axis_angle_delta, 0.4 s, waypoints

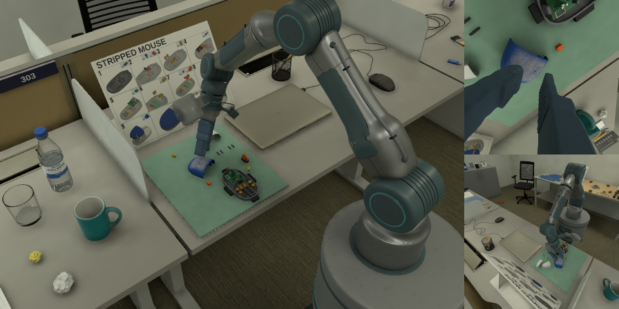R 571 176 84, -19 42 -89, -62 65 43, 26. Base. Camera -283 645 981, 60 -41 -69, -58 -81 -3

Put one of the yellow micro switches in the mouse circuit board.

position: 4.8 2.5 -1.4; rotation: 0.59 -0.28 0.76 30.1
base: 0.0 0.0 0.0
